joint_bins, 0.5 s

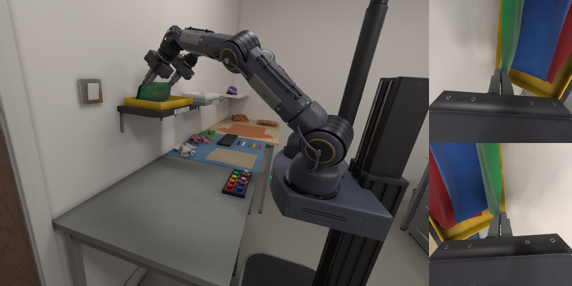R joints -3 45 22 46 -48 59 -69, 743 -176 444, 65 0 -76, 76 0 65, 2. L joints -20 56 16 34 -50 65 -61, 744 33 443, 64 0 -77, -77 0 -64, 2. Torso joints 539. Base. Camera 201 780 480, 27 -91 -31, -95 -31 8

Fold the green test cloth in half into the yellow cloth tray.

123 133 128 108 125 121 122 3 124 132 125 110 123 118 123 5 128 128 128 128
